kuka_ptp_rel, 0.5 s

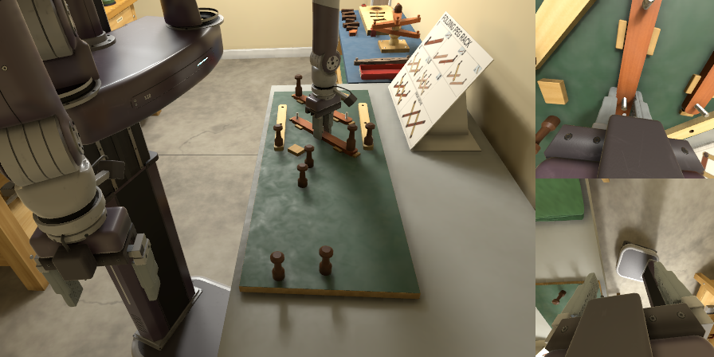R joints 40 26 25 124 0 4 22, 270 -363 227, 0 0 -100, -88 -47 0, 94. L joints 42 56 46 78 10 2 100, 296 399 34, -1 -1 -100, 46 89 -2, 27. Torso joints 940. Base. Camera 608 -536 633, -38 69 -61, 90 43 -7

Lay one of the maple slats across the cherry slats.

R: PTP_REL {A1 0.08, A2 0.03, A3 0.00, A4 -0.03, A5 0.23, A6 0.01, A7 -0.31}
L: PTP_REL {A1 -0.47, A2 2.42, A3 -4.96, A4 4.34, A5 1.20, A6 -2.15, A7 -0.72}
L: GRIP(46.1)
